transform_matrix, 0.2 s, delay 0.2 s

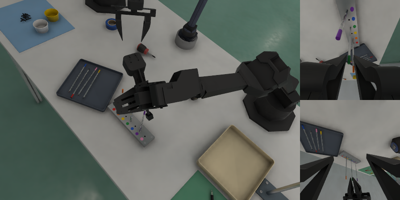R 311 -78 167, 40 37 -84, -68 74 0, 66. L 500 93 154, -19 -47 -86, 92 -38 0, 13. Camera 785 295 713, -48 -25 -84, -63 77 14
right matrix: -0.620 -0.677 0.397 0.311 -0.570 0.736 0.365 -0.078 -0.539 0.000 -0.842 0.167; gripper: 0.066
left matrix: 0.329 0.925 -0.192 0.500 0.798 -0.381 -0.467 0.093 -0.505 0.001 -0.863 0.154; gripper: 0.013

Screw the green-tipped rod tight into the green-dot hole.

right matrix: -0.620 -0.677 0.396 0.311 -0.571 0.736 0.364 -0.078 -0.538 0.000 -0.843 0.167
left matrix: -0.244 0.960 0.138 0.501 0.829 0.280 -0.484 0.094 -0.503 -0.003 -0.864 0.162
